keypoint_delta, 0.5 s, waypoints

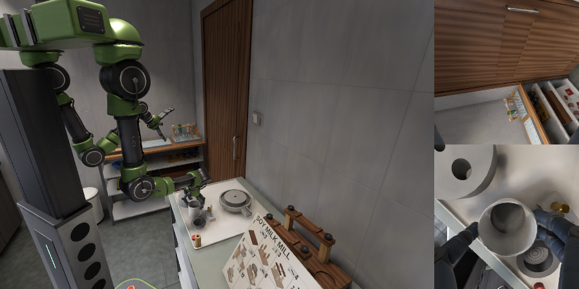R -137 734 957, 5 98 20, 97 0 -24, 64, tips 0 -41 145, 12 40 147, -12 41 147. L -303 344 1258, 66 33 67, -26 94 -21, 126, tips 0 103 127, 12 -102 129, -12 -102 129. Base. Camera 805, 0 36 93, 100 1 0

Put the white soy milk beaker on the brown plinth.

R528410492521499502487499494t500514499i500488498m500487499 L500500500t500500500i500500500m500500500 B500500500
